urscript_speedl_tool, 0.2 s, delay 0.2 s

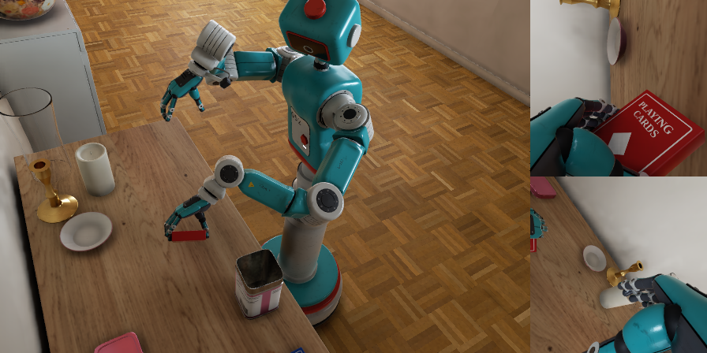R -134 521 718, 0 100 0, -88 0 -48, 63, tips 10 -8 81, 14 69 82, 3 70 83, -8 70 80, -19 69 68. L -115 692 528, -2 86 -50, 99 7 8, 62, tips 10 9 80, 14 -63 83, 3 -62 83, -8 -62 80, -19 -69 68. Camera 763, 5 70 72, 100 -7 0

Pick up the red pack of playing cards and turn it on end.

speedl(in_tool([0.000, 0.000, 0.000, 0.00, 0.00, 0.00]), a=5) # right
rq_move(0) # right
set_thumb([0.000, 0.000, 0.000]) # right
set_index([0.000, 0.000, 0.000]) # right
set_middle([0.000, 0.000, 0.000]) # right
set_ring([0.000, 0.000, 0.000]) # right
set_little([0.000, 0.000, 0.000]) # right
speedl(in_tool([-0.054, 0.043, 0.034, -0.01, -0.86, 0.22]), a=5) # left
rq_move(69) # left
set_thumb([0.000, 0.000, 0.000]) # left
set_index([0.000, 0.000, 0.000]) # left
set_middle([0.000, 0.000, 0.000]) # left
set_ring([0.000, 0.000, 0.000]) # left
set_little([0.000, 0.000, 0.000]) # left
